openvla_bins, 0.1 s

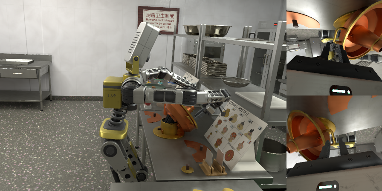R 330 132 1478, -66 63 41, -18 39 -90, 28. L 262 56 1849, -67 58 -46, 50 -11 -86, 27. Base. Camera 690, 5 -96 -27

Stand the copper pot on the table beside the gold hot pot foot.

128 128 128 127 128 129 64 128 131 128 129 126 127 63 128 128 128
